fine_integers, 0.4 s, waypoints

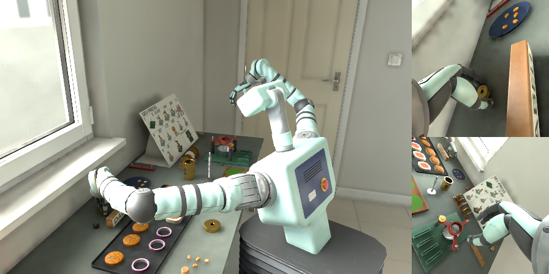R 547 -343 1090, -1 0 -100, 70 71 0, 40, tips 13 13 105, 18 65 105, 3 66 105. L 632 412 812, 0 0 -100, -94 34 0, 39, tips 13 -14 104, 18 -65 105, 4 -65 105. Base. Camera -367 996 1531, 60 -71 -36, -76 -65 1
54694,-34266,108952,-11952,-29002,52,3985,1313,1310,10474,1786,6549,10547,290,6561,10515,63171,41218,81211,18080,-25670,40,3891,1300,-1352,10432,1772,-6483,10527,353,-6524,10505,0,0,0

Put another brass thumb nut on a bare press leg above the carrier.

54719,-34248,108939,-11951,-28998,50,4013,1299,1334,10474,1782,6520,10545,294,6566,10512,63140,41241,81192,18079,-25669,34,2534,1309,-2028,10437,1770,-5675,10530,355,-5735,10506,-1,1,-1
